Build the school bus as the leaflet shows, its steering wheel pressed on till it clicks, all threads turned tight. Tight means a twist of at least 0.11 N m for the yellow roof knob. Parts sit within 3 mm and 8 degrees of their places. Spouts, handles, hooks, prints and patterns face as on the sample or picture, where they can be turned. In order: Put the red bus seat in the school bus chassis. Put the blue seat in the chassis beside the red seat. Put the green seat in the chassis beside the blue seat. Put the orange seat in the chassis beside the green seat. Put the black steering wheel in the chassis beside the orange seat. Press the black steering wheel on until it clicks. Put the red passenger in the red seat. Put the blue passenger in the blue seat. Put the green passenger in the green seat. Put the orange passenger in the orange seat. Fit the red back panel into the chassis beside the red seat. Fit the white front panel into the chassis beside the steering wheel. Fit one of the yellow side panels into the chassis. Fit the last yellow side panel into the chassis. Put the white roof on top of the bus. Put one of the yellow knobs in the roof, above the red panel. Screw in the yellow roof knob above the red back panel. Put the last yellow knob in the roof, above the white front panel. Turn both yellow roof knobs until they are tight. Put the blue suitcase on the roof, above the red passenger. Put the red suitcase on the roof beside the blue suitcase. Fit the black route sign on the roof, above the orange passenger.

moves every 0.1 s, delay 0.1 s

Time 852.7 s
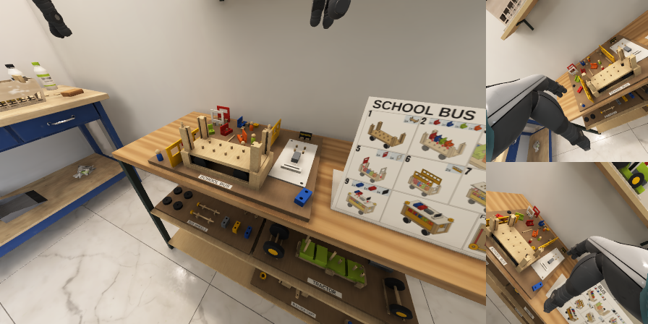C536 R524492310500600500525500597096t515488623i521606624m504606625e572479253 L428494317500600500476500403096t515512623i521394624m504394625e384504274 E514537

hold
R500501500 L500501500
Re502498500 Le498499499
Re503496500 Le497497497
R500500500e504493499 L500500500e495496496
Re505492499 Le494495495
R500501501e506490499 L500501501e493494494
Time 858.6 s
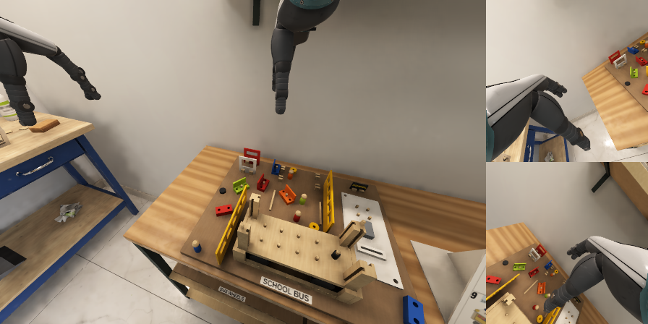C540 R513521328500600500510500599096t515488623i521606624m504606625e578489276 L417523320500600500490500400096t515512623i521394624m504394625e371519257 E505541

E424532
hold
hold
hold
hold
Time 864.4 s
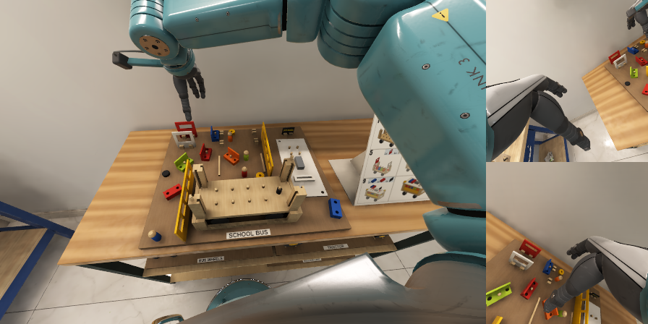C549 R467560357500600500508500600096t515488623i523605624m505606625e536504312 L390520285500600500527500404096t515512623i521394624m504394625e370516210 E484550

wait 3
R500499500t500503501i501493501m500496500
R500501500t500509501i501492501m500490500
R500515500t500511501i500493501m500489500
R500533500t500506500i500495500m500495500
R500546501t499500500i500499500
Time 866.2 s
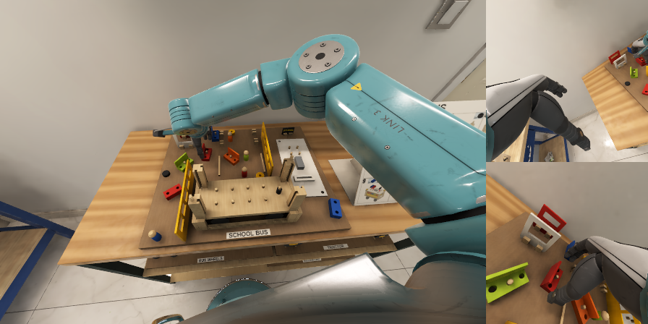C549 R467601357500600501508499600080t515499624i524594626m507594625e532527317 L390520285500600500527500404096t515512623i521394624m504394625e370516210 E484550

hold
R500500500
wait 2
R500508500t500507500i500496500m500495500
R500516499e500513501
R500518499i500496500m500495500e501519502
R500516500t500506500i500496500m500495500e501515501
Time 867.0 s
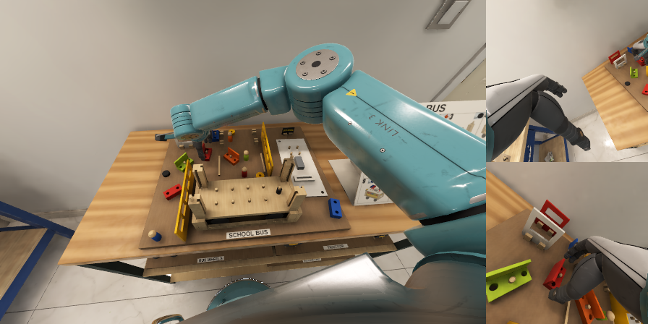C549 R467605357500600501508499600070t515505624i524591626m507590625e532529317 L390520285500600500527500404096t515512623i521394624m504394625e370516210 E484550

R501512500t500506500i500496500m500495500e499511501
R500509500t500506500i500496500m500495500e499506500
R500505500t500505500i500496500m500495500
Rt500504500i500496500m500495500
Rt500504500i500495500m500495500
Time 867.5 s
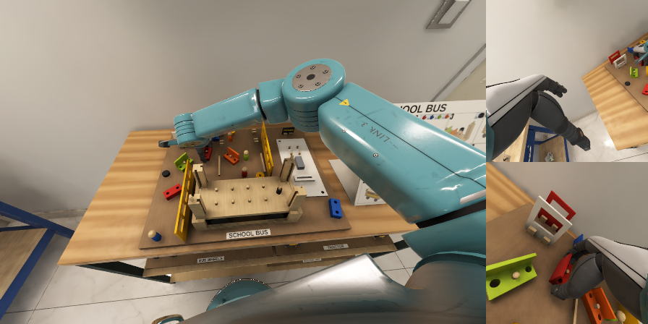C549 R467610357500600501508499600056t515512624i524585626m507583625e532534317 L390520285500600500527500404096t515512623i521394624m504394625e370516210 E484550

Rt500499500i500495500m500499500
Ri500495500
Rt500503500i500499500m500498500
Rt501511499i500498499m500495499
Rt501517498i499495499m500493498
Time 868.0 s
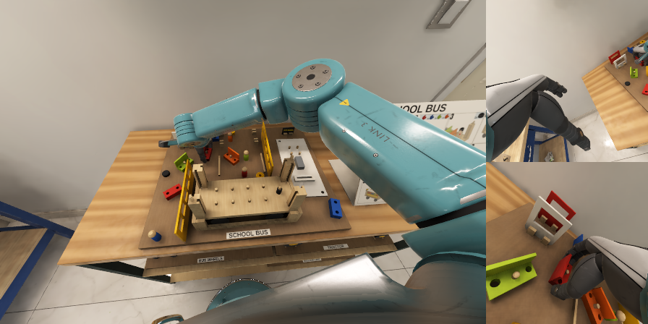C549 R467610357500600501508499600053t515512624i524581626m506581625e532534318 L390520285500600500527500404096t515512623i521394624m504394625e370516210 E484550

Rt501517498i499493499m500492498
R500495500t501517498i499492499m500491498
R500486500
R501475498
R501465496i500492500
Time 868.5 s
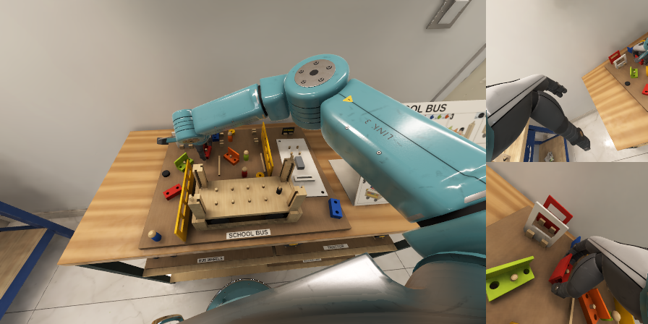C549 R467606357500600501508499600051t516514624i524580625m507580625e533533318 L390520285500600500527500404096t515512623i521394624m504394625e370516210 E484550

R503457492500499500500
R505452485e513467499
R507452477500498499500e514465497
R509455470500497499500e515467497
R512461464500497500500e518471496
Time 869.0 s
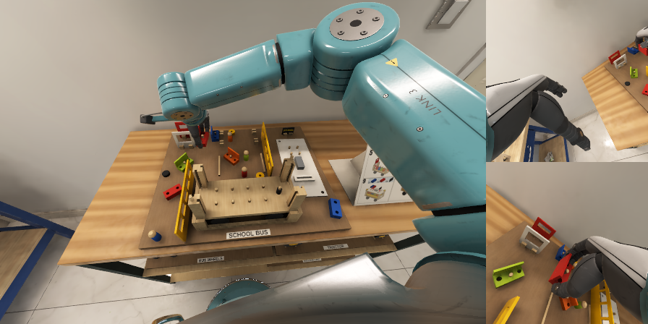C549 R470583349500600502505498600051t516514624i524580626m507580625e538518318 L390520285500600500527500404096t515512623i521394624m504394625e370516210 E484550

R514469458499496500500e516474495
R515476453499496499500
R516483449499496499500
R516492448499496500500
R516502448499495500500e502490495
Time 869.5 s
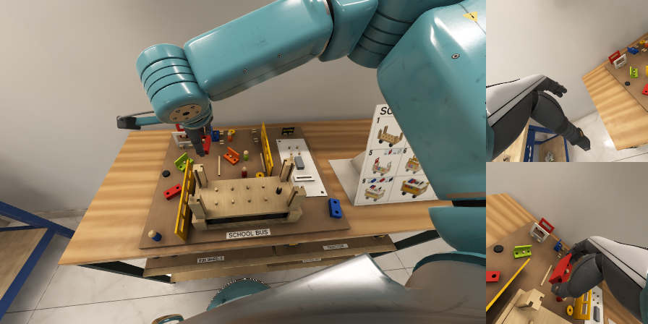C549 R477569325500600502498498600051t516514624i524580626m507580625e547505315 L390521285500600500527500404096t515512623i521394624m504394625e370516210 E484550

R515514451499496499500
R513525458499496499500
R509533471
R504536486499499500500
R501533496
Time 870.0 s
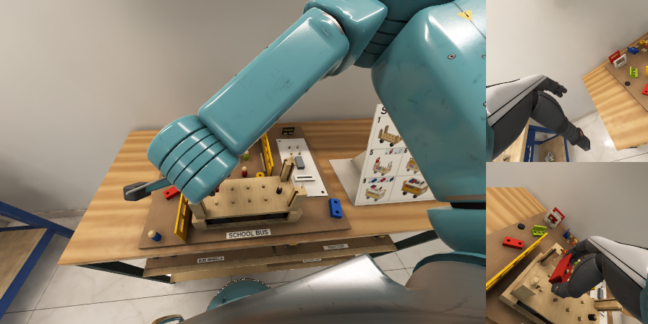C549 R483579304500600502492498600051t516514624i524580626m507580625e544505314 L390520285500600500527500404096t515512623i521394624m504394625e370516210 E484550

R500526500e491512502
R500517500e494507501
hold
hold
hold
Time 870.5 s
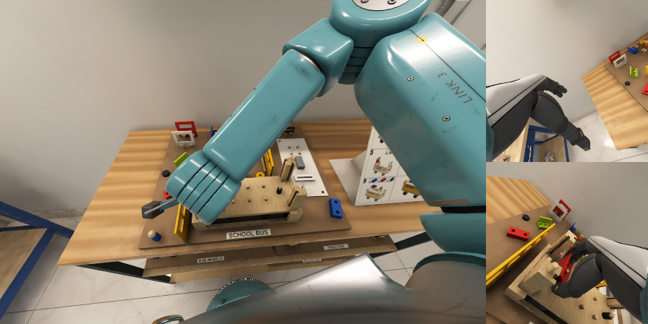C549 R483589304500600501492499600051t516514624i524580626m507580625e540511316 L390520285500600500527500404096t515512623i521394624m504394625e370516210 E484550

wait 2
R500502500500500501500
R500503500499499502500
R500504500
R500504500
R500506500
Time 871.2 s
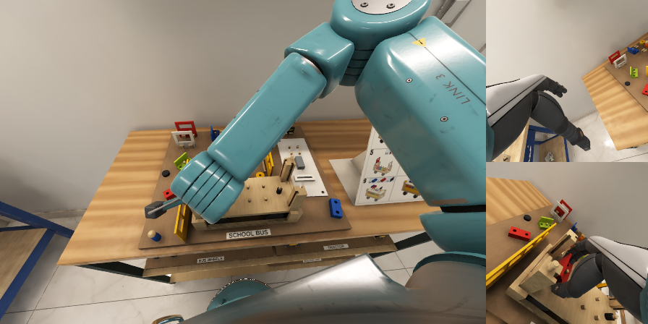C549 R483590303498600500491500600051t516514624i524580626m507580625e541512316 L390520285500600500527500404096t515512623i521394624m504394625e370516210 E484550

R500507500
R500507500
R500508500
R500507500
R500506500
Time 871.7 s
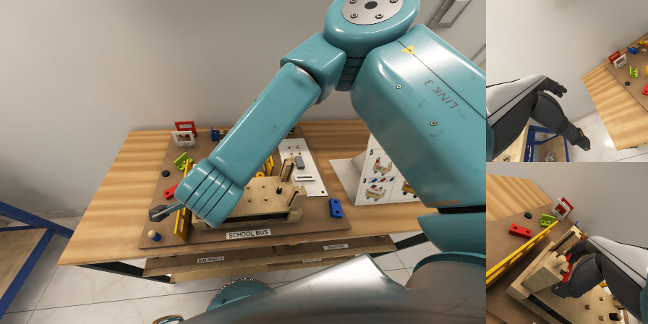C549 R483593304498600500491499600051t515514624i524580626m507580625e540514317 L390520285500600500527500404096t515512623i521394624m504394625e370516210 E484550

hold
hold
R500501500
R500499500
R500499500
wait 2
